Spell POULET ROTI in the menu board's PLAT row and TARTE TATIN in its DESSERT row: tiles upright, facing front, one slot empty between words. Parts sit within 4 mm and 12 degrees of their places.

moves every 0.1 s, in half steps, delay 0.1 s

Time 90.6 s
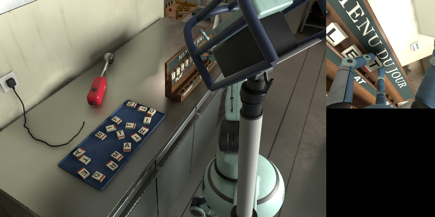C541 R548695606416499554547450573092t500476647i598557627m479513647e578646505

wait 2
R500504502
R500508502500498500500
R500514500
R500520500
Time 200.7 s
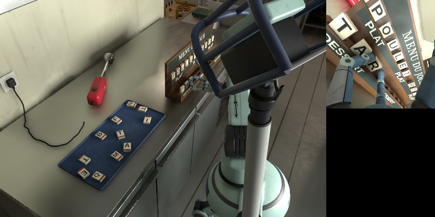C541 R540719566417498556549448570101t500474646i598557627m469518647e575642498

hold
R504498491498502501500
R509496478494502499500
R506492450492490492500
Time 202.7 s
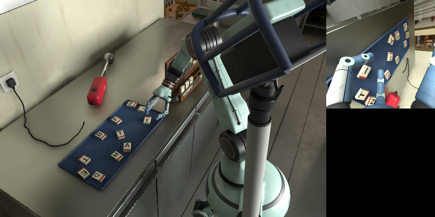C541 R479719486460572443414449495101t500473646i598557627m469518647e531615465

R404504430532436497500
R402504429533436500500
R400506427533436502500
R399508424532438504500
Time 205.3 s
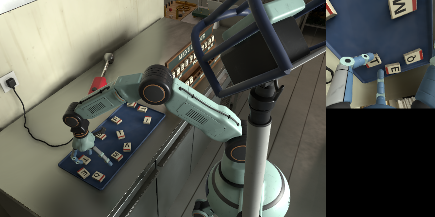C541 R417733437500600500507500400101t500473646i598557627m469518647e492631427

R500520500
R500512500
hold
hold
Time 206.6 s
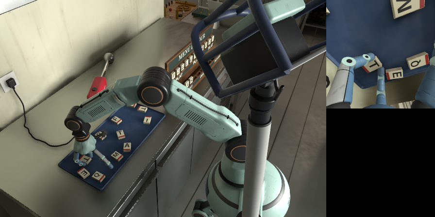C541 R417737437500600500507500400093t500475647i598557626m479514647e492632427

Rt500506497m507492496
Rm506490496
hold
hold
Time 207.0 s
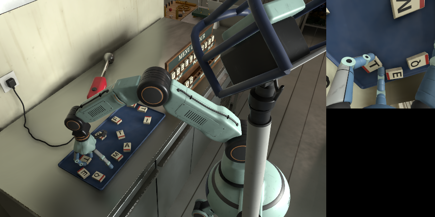C541 R417737437500600500507500400092t500475646i598557626m479513647e492632427

R503488503500502500500
R510476509500504502500
R528464527494514501500
R550462547488526497500
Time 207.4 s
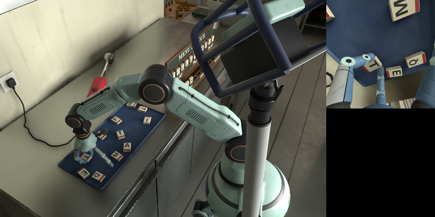C541 R420733440499600498502498400092t500475646i598557626m479513647e495628429

R570462568479542493500
R584468578471552491500
R595474584470558489500
R597478585474556490500
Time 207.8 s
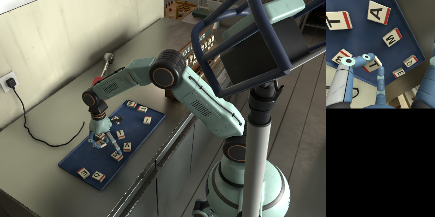C541 R434726453500598482472483406092t500475646i598557626m479513647e502621436

R601480586473558492500
R600482581475558494500
R601484584475558494500
R598486581476558496500
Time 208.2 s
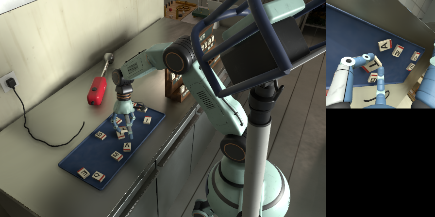C541 R458721473492592462431468436092t500475646i598557626m479513647e517614450

R598486579476560498500
R600486579475560500500
R598488579477560503500
R597490577478562505500
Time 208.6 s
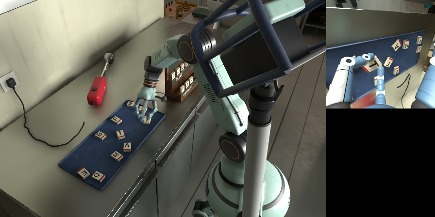C541 R479718490471584454411459480092t500475646i598557626m479513647e530612460

R597490577480562507500
R597488577481562510500
R596488579480562514500
R596490579482562516500
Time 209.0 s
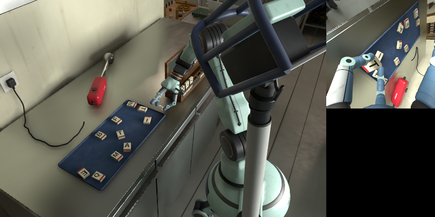C541 R499715507444574462417452528092t500475646i598557626m479513647e544611468

R594490580483560519500
R595490582485562521500
R593490584486560523500
R595490586490560526500
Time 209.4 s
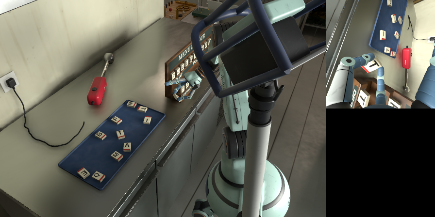C541 R519712525421559485447447566092t500475646i598557626m479513647e559614475

R592490590491556529500
R589492593495554532500
R583494598498554534500
R576494603499552537500
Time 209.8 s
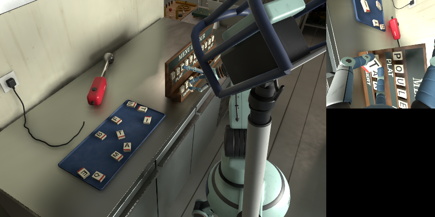C541 R539710547409539518492443582092t500475646i598557626m479513647e574621483

R563498608501548539500
R546504608504546544500
R522514596504540544500
R497520573503532540500
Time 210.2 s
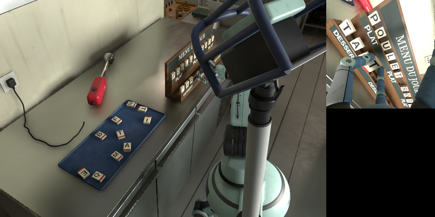C541 R550709570412510547535447577092t500475646i598557626m479513647e581634493

R483520547502520527500
R480516524501508513500
R486510509
R491504504502500500500
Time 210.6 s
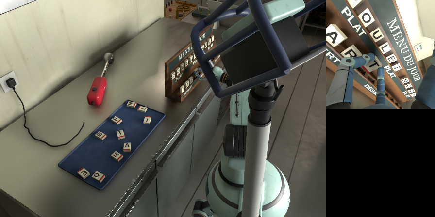C541 R548712577416499554548452573092t500475646i598557627m479513647e579642498

R496502501
hold
hold
R498500500
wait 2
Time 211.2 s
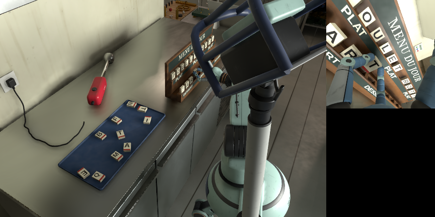C541 R547713577416498554548451573092t500475646i598557627m479513647e579643498

hold
R500504500
R500508500502498500500
R502514499
R502520499
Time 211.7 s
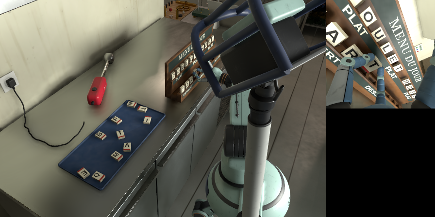C541 R547714577416498553547451573092t500475646i598557626m479513647e580644499

R500520500
R500520500
R500516500
R500510500
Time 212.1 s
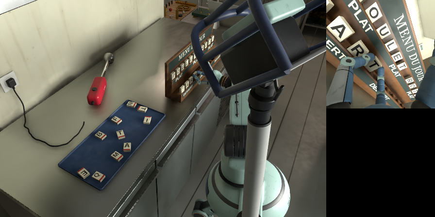C541 R547718577416498554547450573092t500475646i598557627m479513647e580647500

hold
R500502500
hold
hold
Rt500498500m492504500
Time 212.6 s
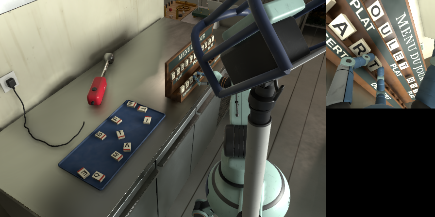C541 R547719577416498554547450573092t500475646i598557626m479513647e580648501

Rt500496501m489507500
Rt500496501m489506499
Rt500498501m492505500
Rt500501500m499500500
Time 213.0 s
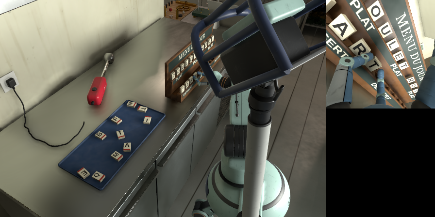C541 R547719577416498554547450573103t500471647i598557626m468519646e580648501

Rm502498500
Rm503498500
Rt500501500
hold
hold
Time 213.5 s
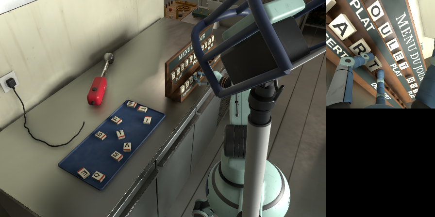C541 R547719577416498554547450573100t500473647i598557626m470517646e580648501

R504498491498500501500
R508492477496500501500
R502482455494492492500
R490474432492478482500
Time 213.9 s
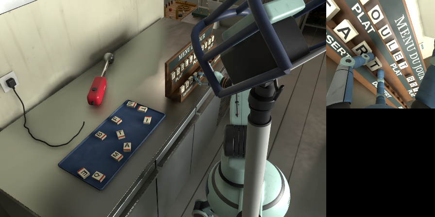C541 R548717572415501552545452575100t500473647i598557627m470517646e581644498

R467468408490468475500
R447466395490460473500
R430468391492454471500
R421472393497450470500
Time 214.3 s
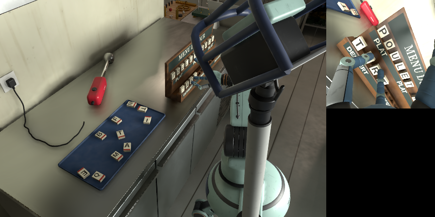C541 R537711550406521527514451586100t500473647i598557627m470517646e575627488

R416476398501448471500
R411480401503444470500
R409486406507442471500
R409490408511438470500
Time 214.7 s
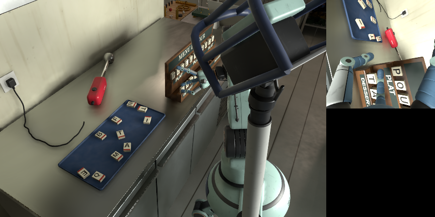C541 R518708527409541492470451582100t500473647i598557627m470517646e562616478

R408492412513438472500
R405494414517436473500
R405498414518436476500
R407500416520436478500
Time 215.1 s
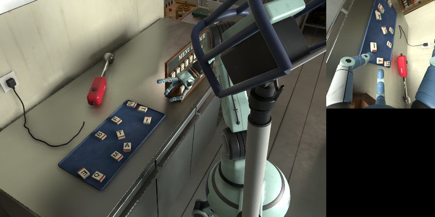C541 R499707507432561460428453552100t500473647i598557627m470517646e547611469

R408502418521436480500
R408504420525436483500
R408508420524436487500
R408508418523438489500
